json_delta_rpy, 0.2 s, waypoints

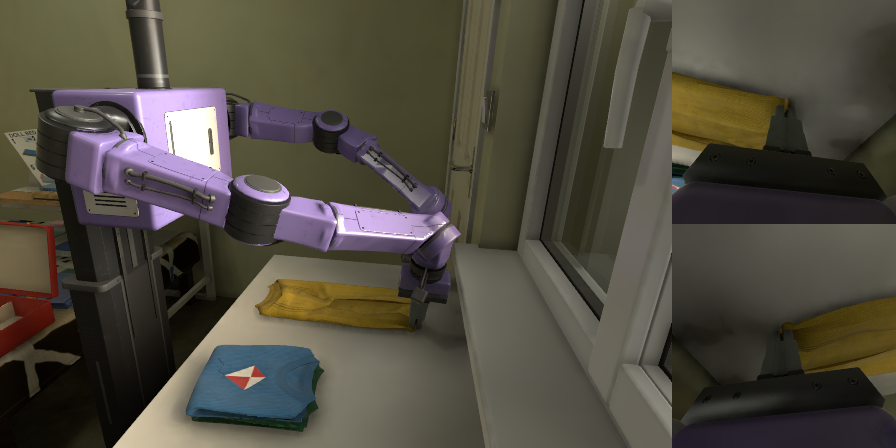R 604 -20 779, -10 17 -98, -99 -4 9, 3. L 604 103 780, -9 -18 -98, 99 5 -10, 3. Base. Camera 582 -794 1258, -18 93 -33, 98 19 1

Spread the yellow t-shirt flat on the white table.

{"right": {"position": {"x": -9.3, "y": -1.9, "z": 26.8}, "rotation": {"roll": 0.1, "pitch": 0.8, "yaw": 0.0}, "grip": 0.00}, "left": {"position": {"x": -10.0, "y": -2.1, "z": 27.2}, "rotation": {"roll": -0.2, "pitch": 0.6, "yaw": 0.0}, "grip": 0.00}, "base": {"forward": -0.7, "left": 0.0, "turn_left": 0.1}}
